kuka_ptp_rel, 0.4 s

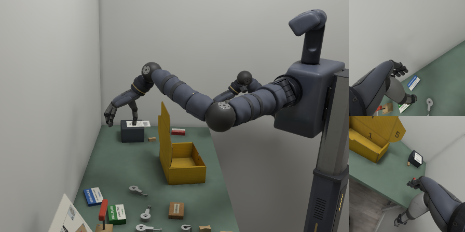R joints 33 16 -37 122 32 -97 15, 458 -28 985, 0 0 -100, 77 64 0, 96, tips 15 -12 123, 21 102 125, 4 106 126, -12 106 121, -28 102 103. L joints 55 86 -39 93 63 -80 46, 494 599 1123, 0 -1 -100, -76 -66 1, 68, tips 15 -5 125, 21 -89 126, 4 -88 125, -12 -90 122, -27 -89 109. Torso joints 741. Base. Camera -512 1587 1678, 57 -74 -35, -78 -62 4

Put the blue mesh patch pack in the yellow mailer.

L: PTP_REL {A1 -5.45, A2 -2.37, A3 -3.47, A4 -11.54, A5 -4.25, A6 8.62, A7 4.08}
L: GRIP(68.6)
